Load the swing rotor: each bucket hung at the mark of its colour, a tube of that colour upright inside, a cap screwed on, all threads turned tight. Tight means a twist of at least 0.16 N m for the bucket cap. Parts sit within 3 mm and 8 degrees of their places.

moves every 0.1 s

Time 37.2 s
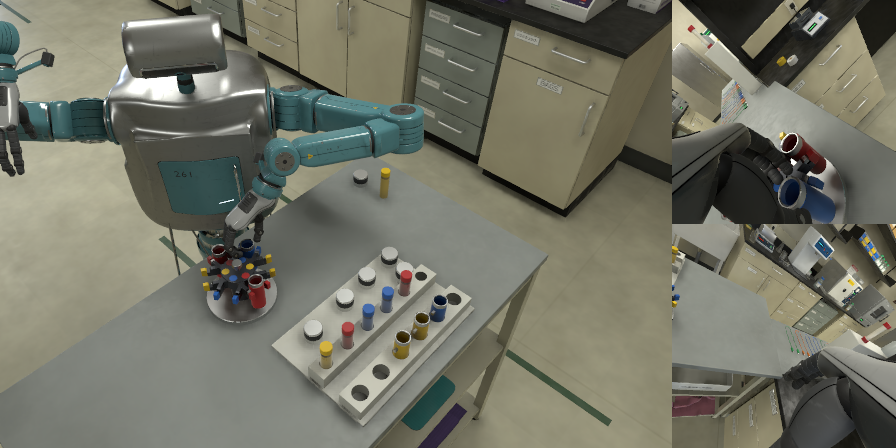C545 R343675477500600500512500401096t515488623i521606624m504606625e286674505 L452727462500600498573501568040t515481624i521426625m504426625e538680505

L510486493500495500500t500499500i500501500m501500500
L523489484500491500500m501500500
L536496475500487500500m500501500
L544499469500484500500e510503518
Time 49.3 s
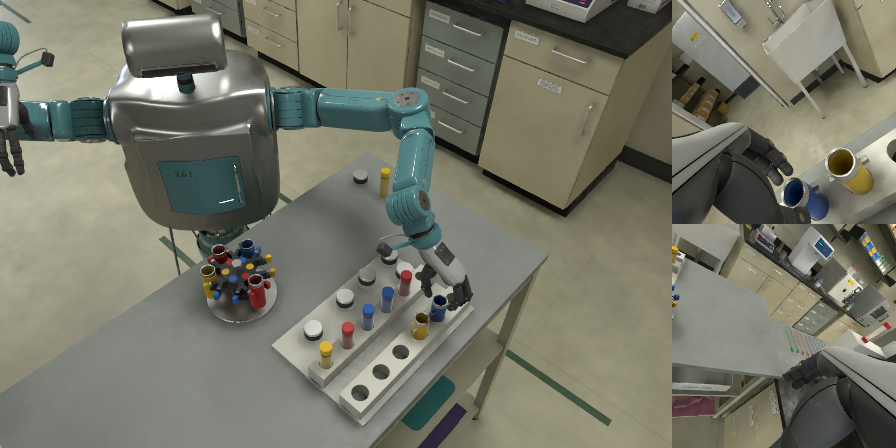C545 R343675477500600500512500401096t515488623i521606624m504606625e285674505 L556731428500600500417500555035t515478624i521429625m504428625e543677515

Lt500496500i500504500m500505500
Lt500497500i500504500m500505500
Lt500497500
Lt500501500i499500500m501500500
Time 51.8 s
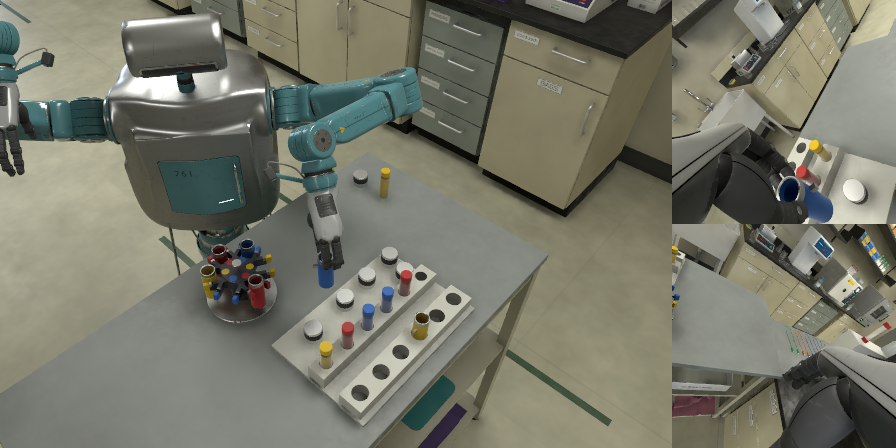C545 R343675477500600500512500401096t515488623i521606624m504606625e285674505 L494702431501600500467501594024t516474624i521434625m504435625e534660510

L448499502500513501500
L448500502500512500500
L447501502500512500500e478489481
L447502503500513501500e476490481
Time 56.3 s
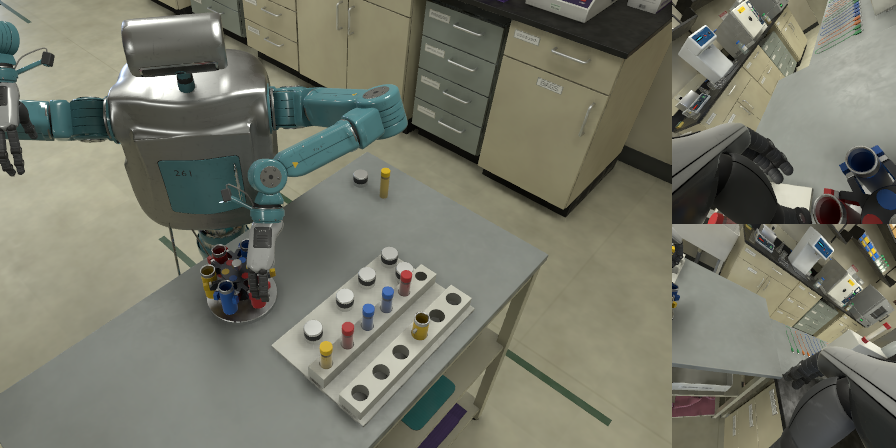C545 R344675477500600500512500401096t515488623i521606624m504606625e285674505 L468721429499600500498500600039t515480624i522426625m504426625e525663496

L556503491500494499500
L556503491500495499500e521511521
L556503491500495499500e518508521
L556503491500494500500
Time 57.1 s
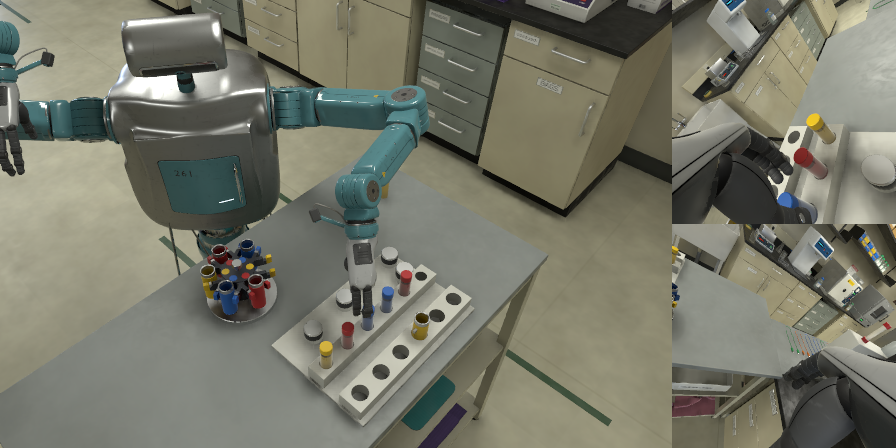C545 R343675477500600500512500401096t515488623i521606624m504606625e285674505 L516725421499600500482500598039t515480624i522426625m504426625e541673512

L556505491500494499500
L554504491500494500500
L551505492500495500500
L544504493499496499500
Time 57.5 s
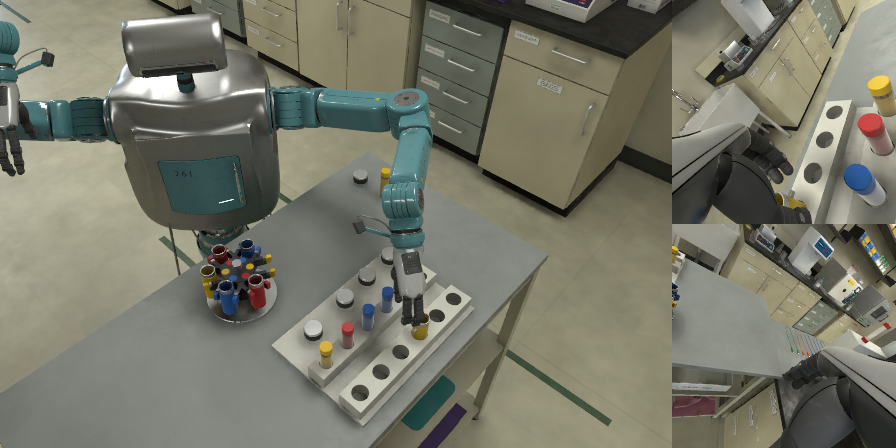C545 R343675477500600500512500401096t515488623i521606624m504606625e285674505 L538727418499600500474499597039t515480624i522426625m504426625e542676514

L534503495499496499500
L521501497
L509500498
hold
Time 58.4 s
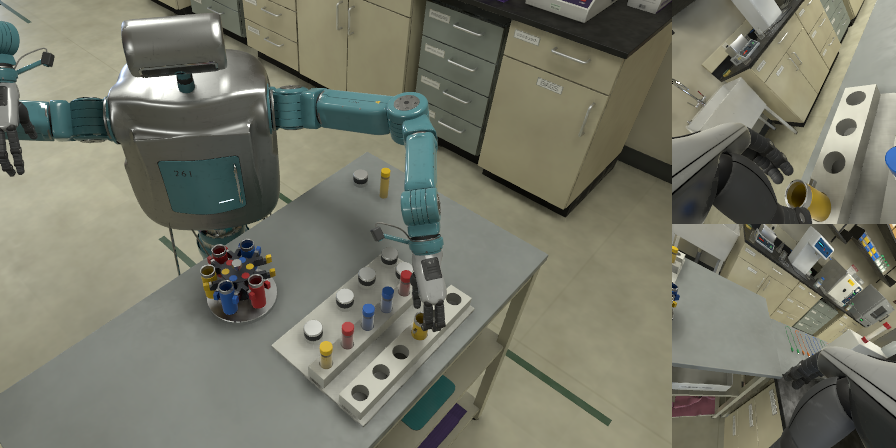C545 R343675477500600500512500401096t515488623i521606624m504606625e285674505 L546730417500600500472500596038t515480624i522427625m504426625e542678513

L499510500i500505500m500505500
L500506500t500496500i500505500m500505500
Lt500496500i500504500m500505500
Lt500499500i500501500
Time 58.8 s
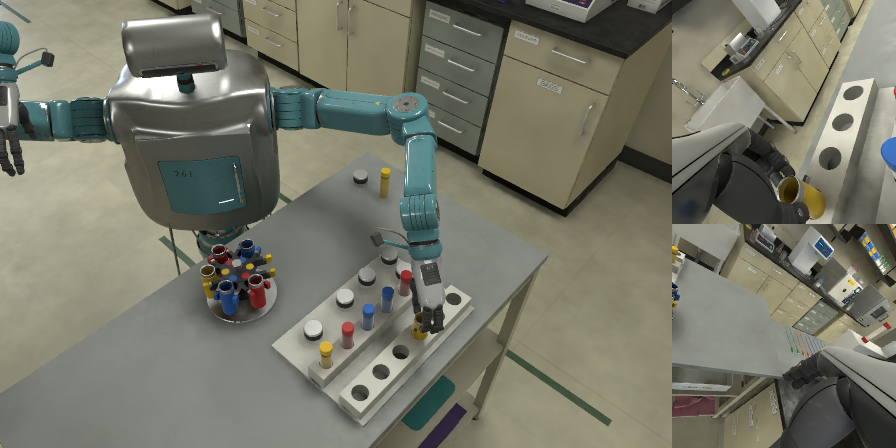C545 R343675477500600500512500401096t515488623i521606624m504606625e285674505 L546733417500600500472500596027t516475625i522433626m504433625e542679513

Lt500491498i499506498m500502499
Lt501481494i499513496m500504498
Lt501480494m500505498
Li499513497m500506498
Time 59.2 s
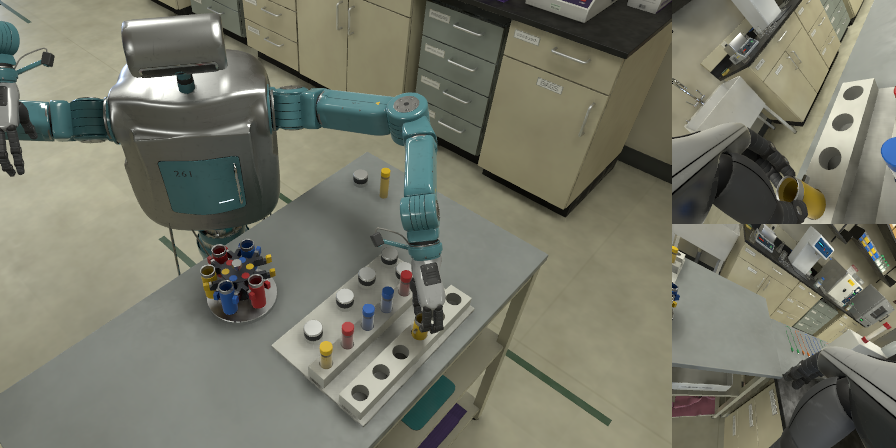C545 R343675477500600500512500401096t515488623i521606624m504606625e285674505 L546733417500600500472500596024t515473624i521434625m504433625e542679513

L500496500i499513496
L500486500501498500500t502482495i499514496
L500474500500496500500i499513496
L499462500500492500500
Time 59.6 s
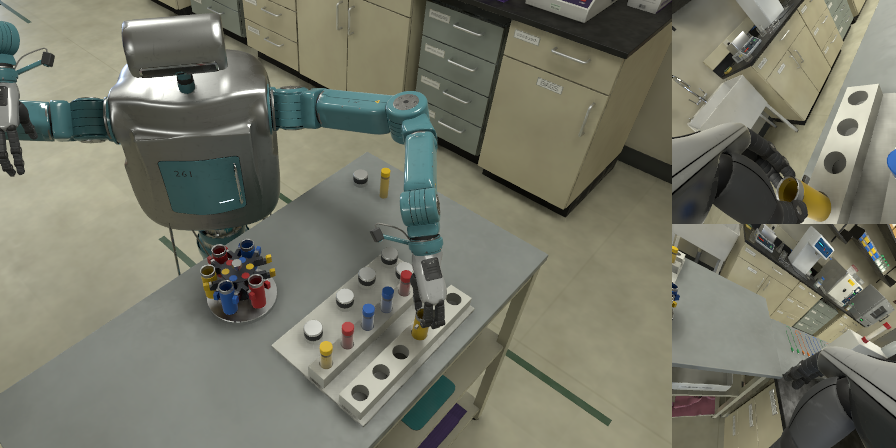C545 R344675476500600500512500401096t515488623i521606624m504606625e285674505 L546727417500600500469500595024t515473624i521434625m504434625e542677513

L497455501500489500500t502483495
L486458506500487500500
L472466511500486499500t501484496i500512497e495480503
L461476516501485499500e494480502
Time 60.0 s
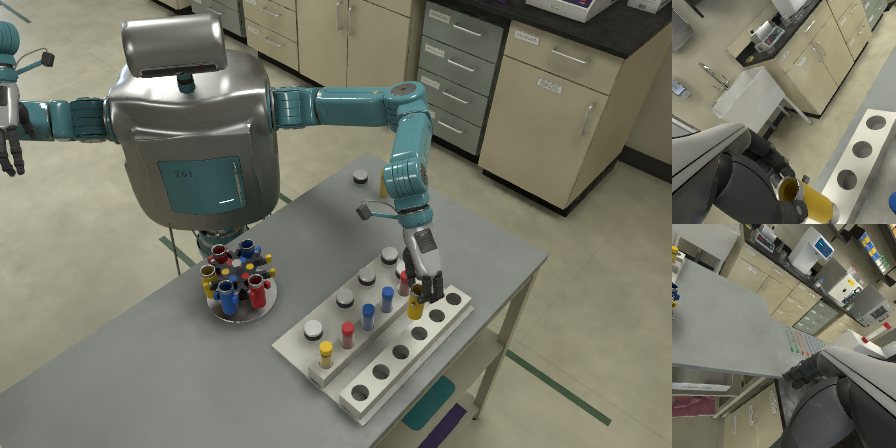C545 R344675477500600500512500401096t515488623i521606624m504606625e285674505 L540711419500600500452500588024t515473624i521434625m504434625e540670513

L455485519501485500500t501485496i500511497m500505498e494483501
L452491520500486500500e492484497
L452493520500486500500t501486496i499510497m500504498e490484494
L451495520501486501500t501487497i499509497m501504499e486483489
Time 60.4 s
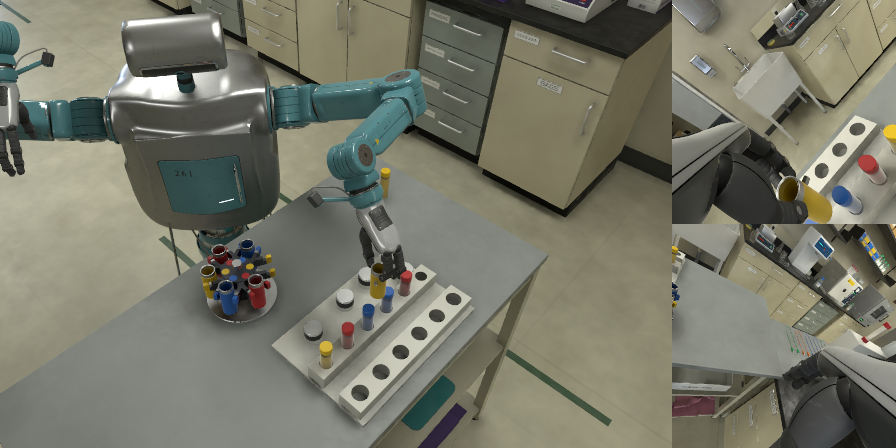C545 R344675477500600500512500401096t515488623i521606624m504606625e285674505 L520705428501600499434501576024t515473624i521434626m504434625e537663513

L451497520501485501500e482481486
L451498521501485500500
L451498521501486500500
L450499520501486501500
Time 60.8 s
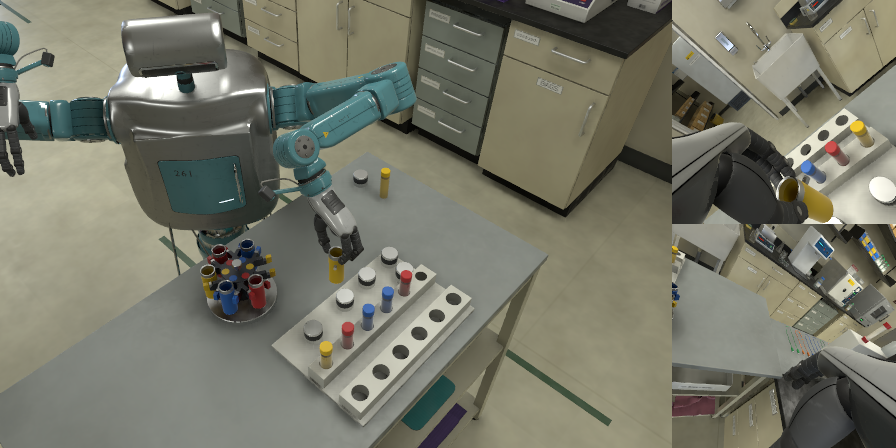C545 R343675477500600500512500401096t515488623i521606624m504606625e285674505 L500704436501600499420501560024t515474624i521434625m505434625e528655506

L450501520501486501500
L451502520501485501500e465483479
L451503521501486500500e461481481
L453504520501486500500e458479485
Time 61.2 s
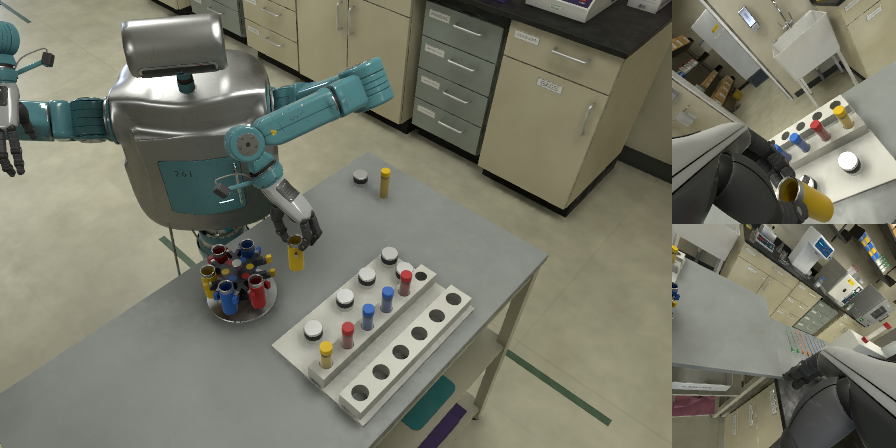C545 R343675476500600500512500401096t515488623i521606624m504606625e285674505 L479705445501600500409501541024t515474624i521434625m505434625e514648497

L458505518501487501500e460482488
L468508513501490501500
L478509509500493501500
L488506504
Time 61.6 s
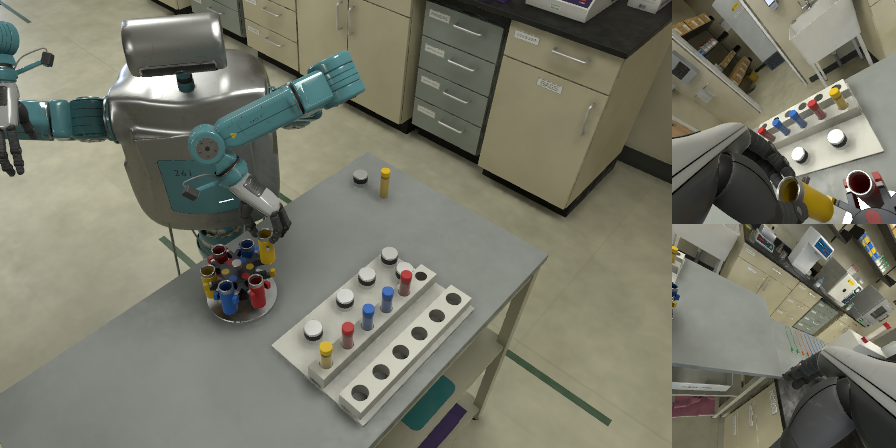C545 R343675477500600500512500401096t515488623i521606624m504606625e285674505 L464708451500600500404500527024t515474624i521434625m505434625e501643493

hold
L500500500501500500500
hold
hold
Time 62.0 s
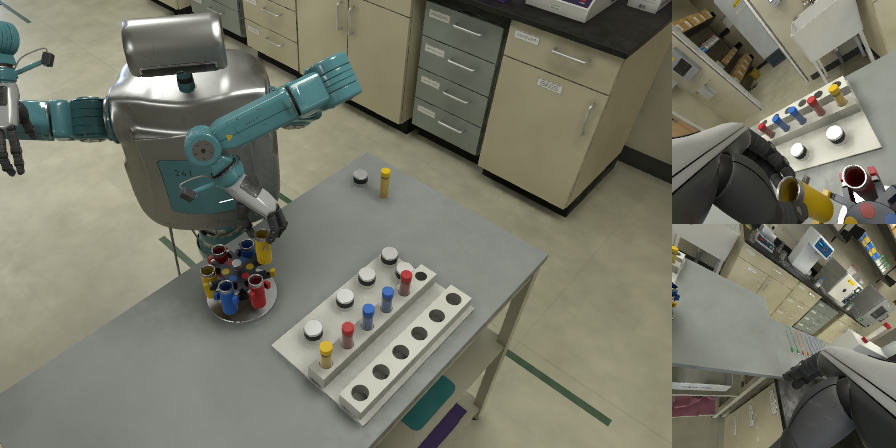C545 R343675477500600500512500401096t515488623i521606624m504606625e285674505 L463708451500600500403500526024t515474624i521434625m505434625e500643492

L500502501
L501505501
L501508500
L500510500
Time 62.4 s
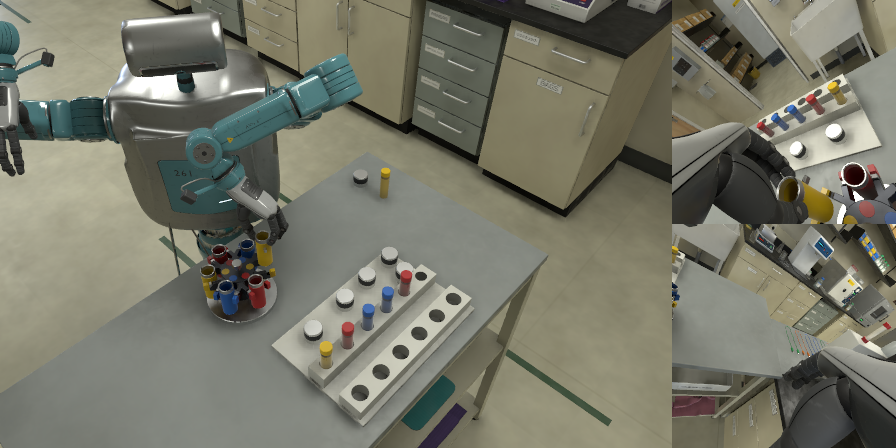C545 R343675477500600500512500401096t515488623i521606624m504606625e285674505 L464710451500600501403500526024t515474624i521434625m505434625e500644491

L500518500
L500526500
L500528500
L500525500
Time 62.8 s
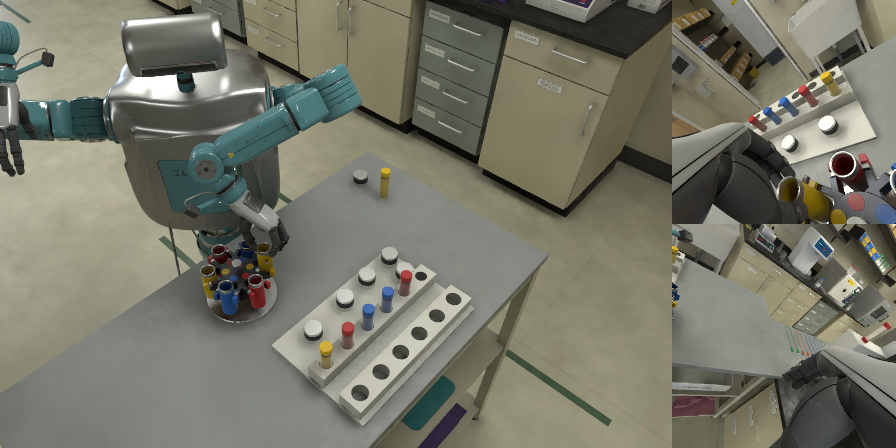C545 R343675476500600500512500401096t515488623i521606624m504606625e285674505 L464720451500600501403500526024t515474624i521434625m505434625e500648488

L500519500
L500514501e498503497
L500509501
L500505500
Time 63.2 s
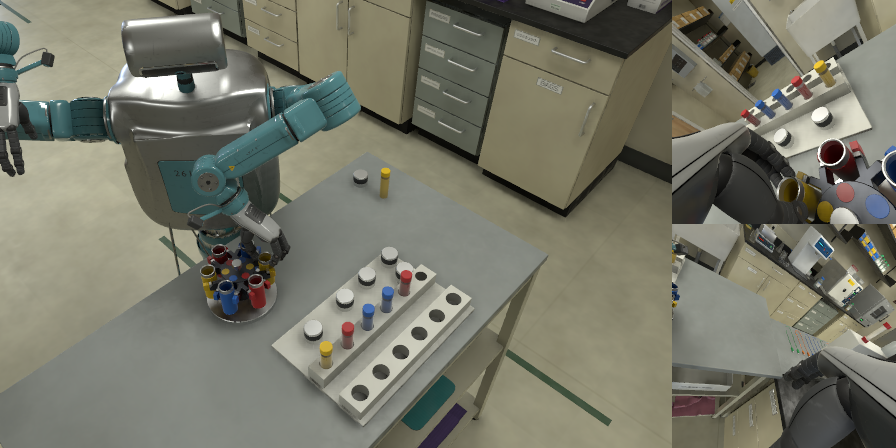C545 R343675477500600500512500401096t515488623i521606624m504606625e285674505 L464727452500600501403500526024t515474624i521434625m505434625e499650486

hold
L500501500
hold
L500500500
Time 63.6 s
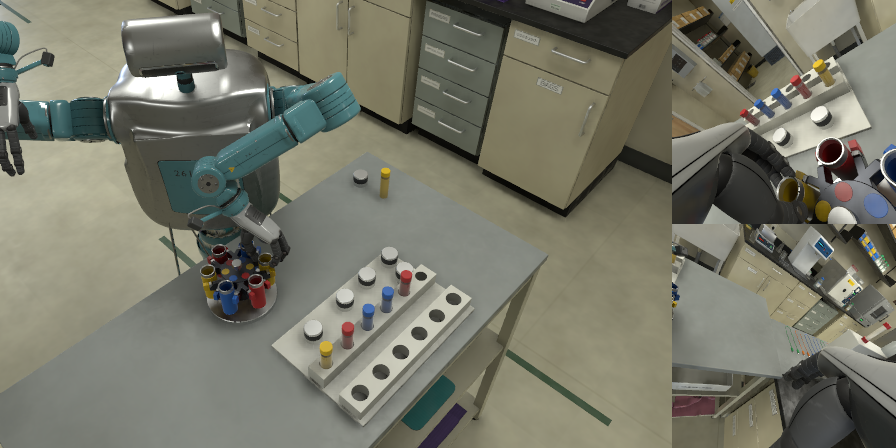C545 R343675477500600500512500401096t515488623i521606624m504606625e285674505 L464727451500600501403500526025t515474624i521434625m504434625e499651486

Lt501489498i500507499m500503499
Lt500496500i500502500m500501500
Lt500501500i500499500m500499500
Lt500501500m500499500
Lt500502500i500498500m500498500
Lt500502500i500498500m500497500
Lt500505500i500494500m500494500
Li500494500m500494500
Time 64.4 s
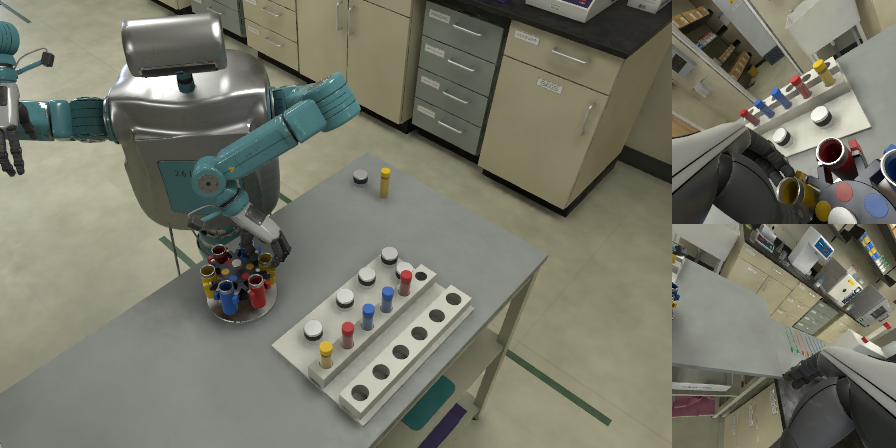C545 R343675477500600500512500401096t515488623i521606624m504606625e285674505 L464727451500600501403500526033t515478625i521430626m504430625e499651486

hold
hold
hold
hold
L500498500
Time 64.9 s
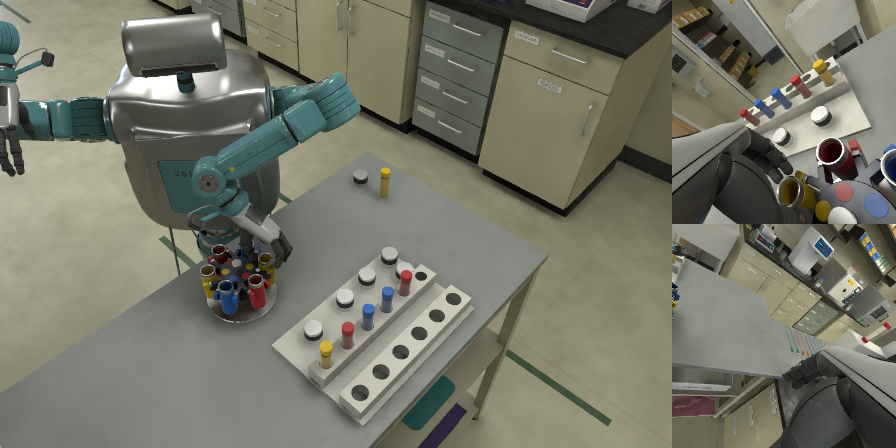C545 R343675477500600500512500401096t515488623i521606624m504606625e285674505 L464727451500600501403500526040t515481625i521426626m504426626e499651486

L501488499500503500500
L505478496500507500500t500497500i500503500m500503500
L516478485500513500500t500494499m500502499
L528484473500519500500t500498500m500502500
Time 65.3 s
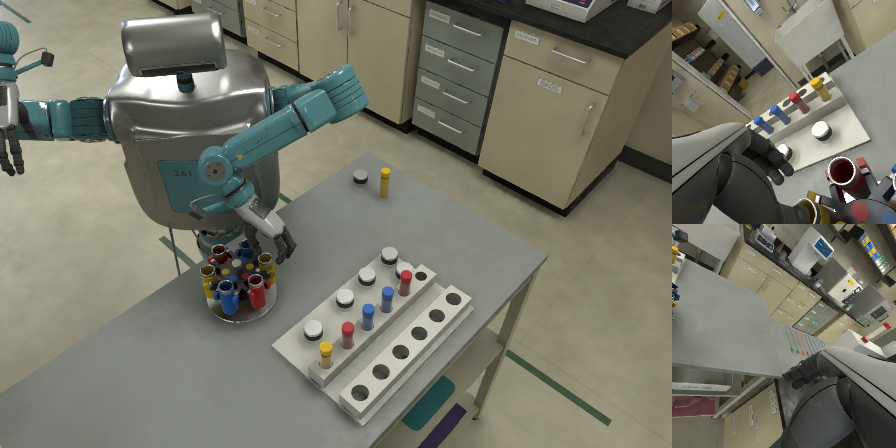C545 R343675477500600500512500401096t515488623i521606624m504606625e285674505 L468720447500600501408500540034t515477624i521428626m504428625e503649489

L537492465500523500500m500501500
L539498463500524500500t500501500e536512516
L540503463499525500500e533514516
L540506463499525500500
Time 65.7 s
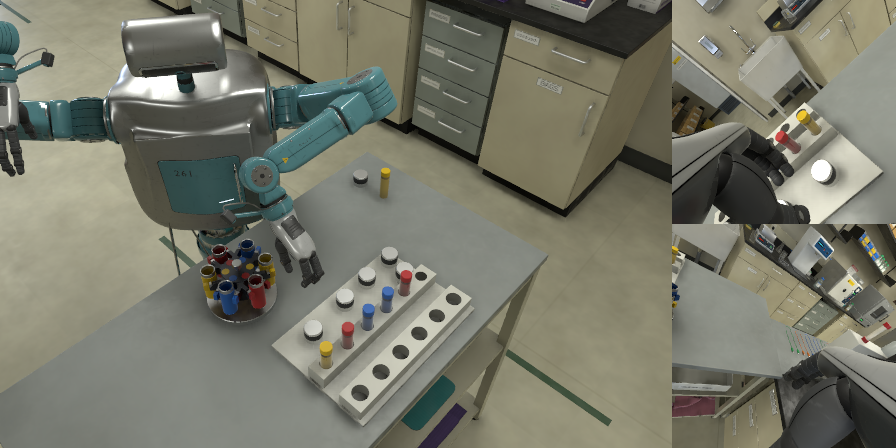C545 R343675477500600500512500401096t515488623i521606624m504606625e285674505 L485719432500600501428500569034t515478624i521429626m504428625e518653496

L540508462499525500500
L539509462499525500500
L537509465499524500500
L534509468499522501500e513516505
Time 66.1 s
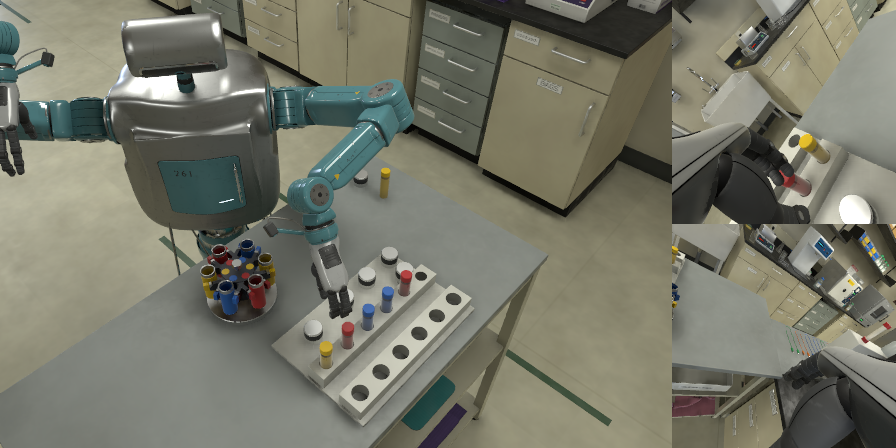C545 R343675477500600500512500401096t515488623i521606624m504606625e285674505 L501723416501600501457499590034t515478624i521429626m504428625e528663500

L528508474499518501500e508514501
L521506481499513500500e504511498
L511503490
L503501496499502500500
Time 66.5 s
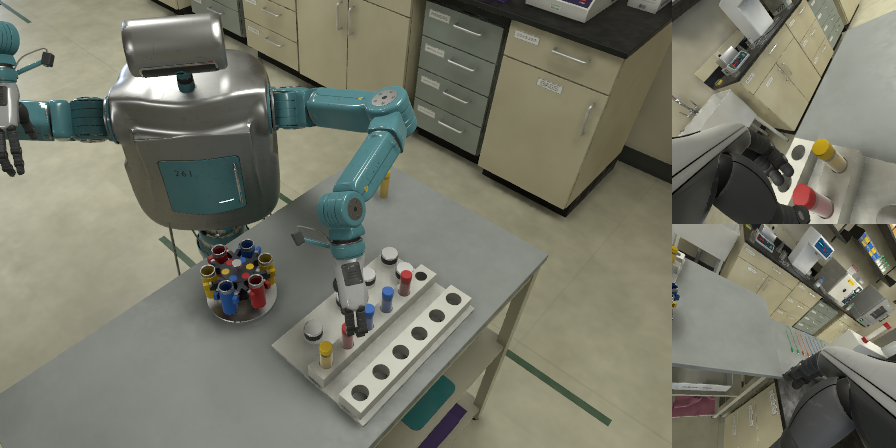C545 R343675476500600500512500401096t515488623i521606624m504606625e285674505 L509724410500600500471500596034t515478624i521429626m504428625e531667500

hold
hold
hold
hold
L499507501
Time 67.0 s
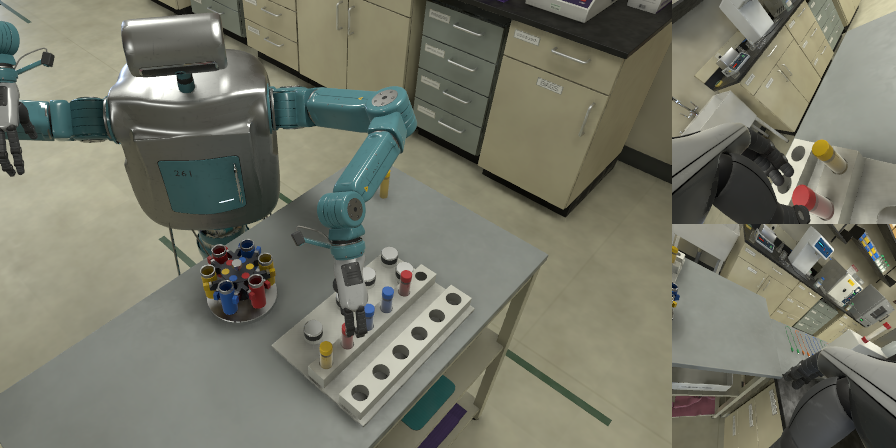C545 R343675477500600500512500401096t515488623i521606624m504606625e285674505 L508725410500600500471500596034t515478624i521429626m504428625e531667500

L499513501t500497500i500504500m500503500
L499514501t500492500i500506500m500508500
L500510500t500495500i500506500m500505500
L500506500t500496500i500506500m500505500
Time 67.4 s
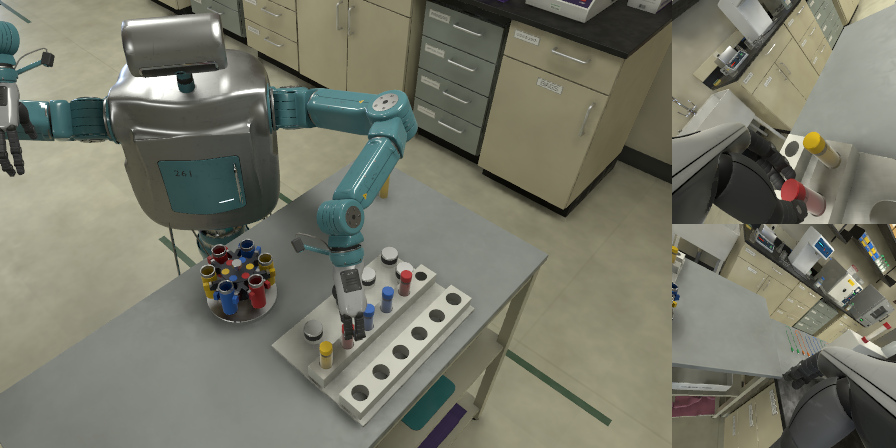C545 R343675477500600500512500401096t515488623i521606624m504606625e285674505 L508730410500600500471500596023t515472624i521435626m504434625e531669500

Lt500496500i500505500m500504500
Li500501500
Lt501492498i499506498m500502499
L500500500t501484495i499511496m500504498
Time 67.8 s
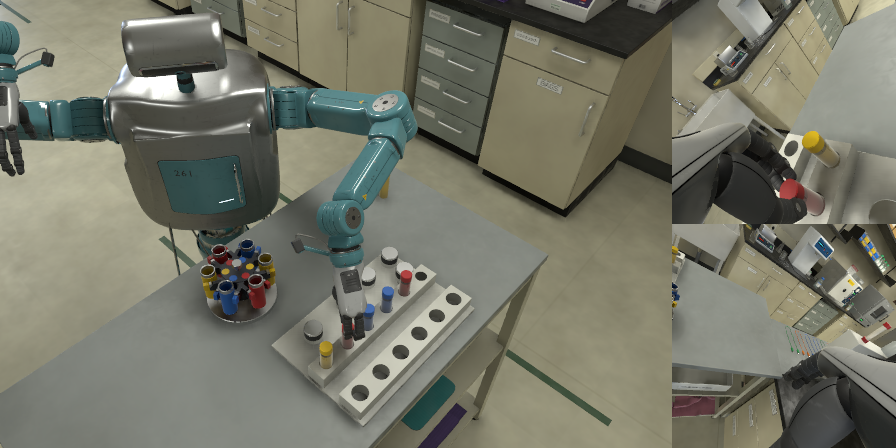C545 R343675477500600500512500401096t515488623i521606624m504606625e285674505 L508730410500600500471500596019t515470624i521437626m504437625e531669499

Lt501486496
L500499500i499511497m500505498
L500496500
L500485500
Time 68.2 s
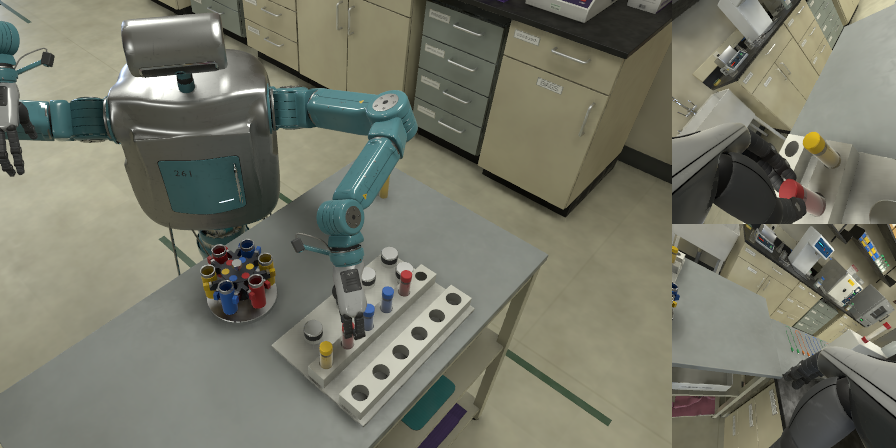C545 R343675477500600500512500401096t515488623i521606624m504606625e285674505 L508729410500600500471500596018t515470624i521437626m504437625e531669500

L500473500t501488497i500510497m500504499
L500460500t501489497i500509497m500503499
L496454502e494481504
L480464513t501490497i499508498e494478507
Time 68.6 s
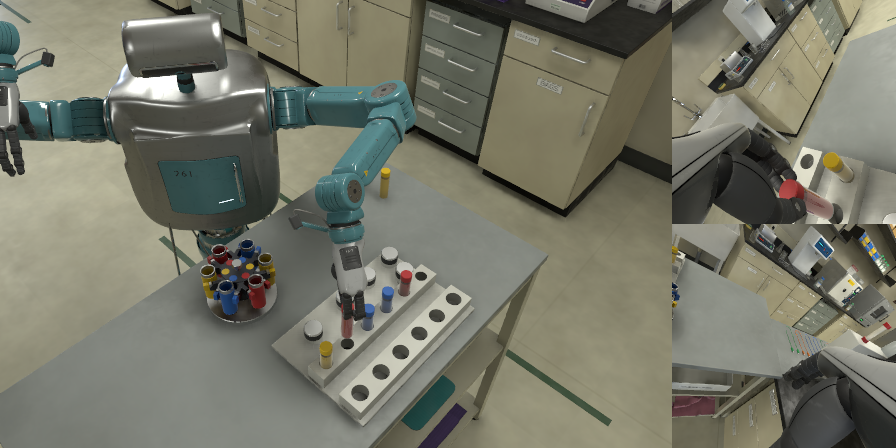C545 R344675477500600500512500401096t515488623i521606624m504606625e285674505 L507712411500600500471500596018t515470624i521438626m504437625e530664501

L464478525501500500500
L455485531
L454487531t501489497
L454488531t501488497i500509497
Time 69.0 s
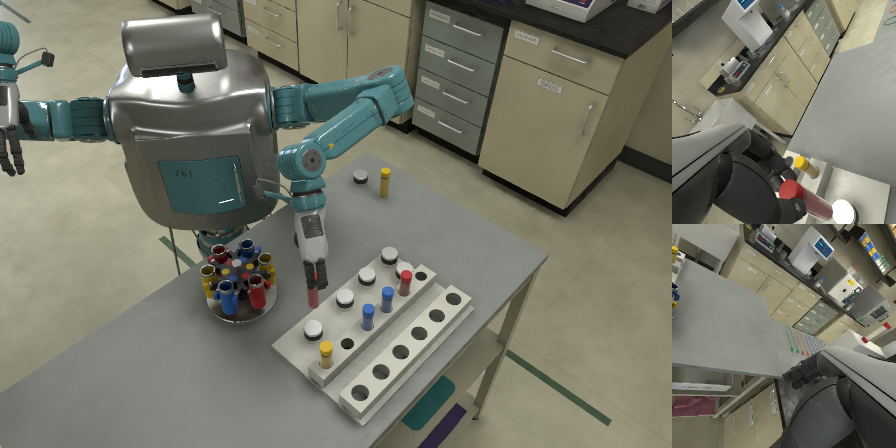C545 R343675477500600500512500401096t515488623i521606624m504606625e285674505 L488706423500600500471500596018t515470624i521437626m504437625e528657504

L454488531t501487497i500510497e489482502
L454488531e485480500
L454489532e482480499
L454490532t501488497i499509498e479480498
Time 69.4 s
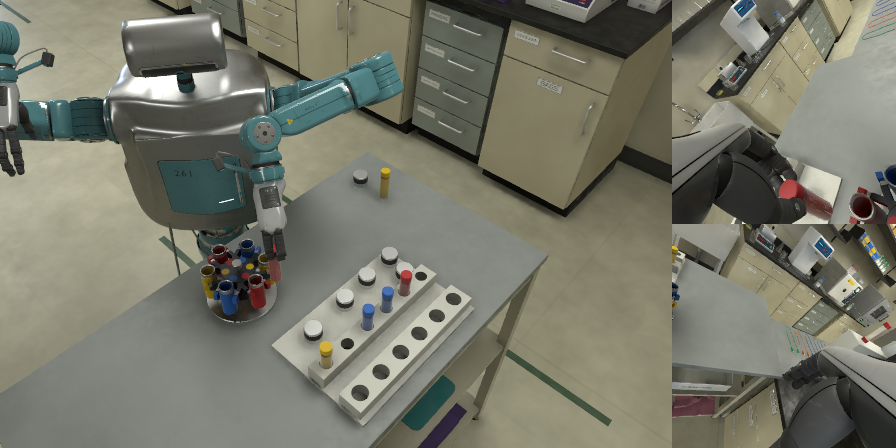C545 R343675477500600500512500401096t515488623i521606624m504606625e285674505 L468701437500600500471500596018t515470624i521438626m504437625e522649504

L454491531t501489497e477480497
L453491531t501490497i499508497e473480496
L454493531t501491497i500507497
L456498530t501492498i500506498m500502500e473490489
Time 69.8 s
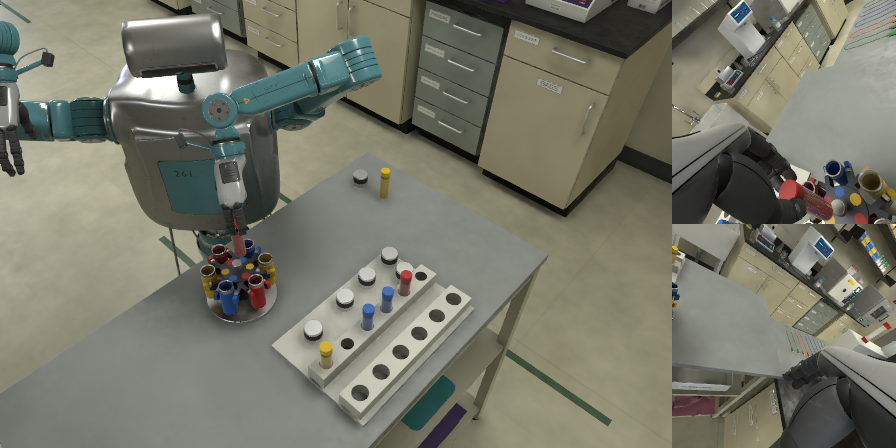C545 R343675477500600500512500401096t515488623i521606624m504606625e285674505 L449698450500600500471500596018t515471624i521438626m504437625e510640503

L460502527t501490497i500507498m500502499e474494487
L471508520t501485496i499510497m500504498
L481511513
L491508506t502485496i499511497
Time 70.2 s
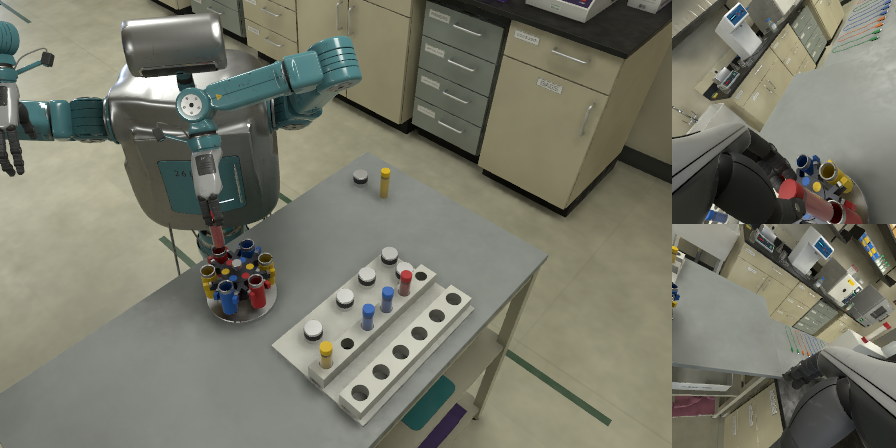C545 R343675477500600500512500401096t515488623i521606624m504606625e285674505 L437701458500600500471500596017t514470624i521438626m504438625e501638498

hold
L500500500
hold
Lt502487497i499510497m501504499
L500502499499500501500t502488497
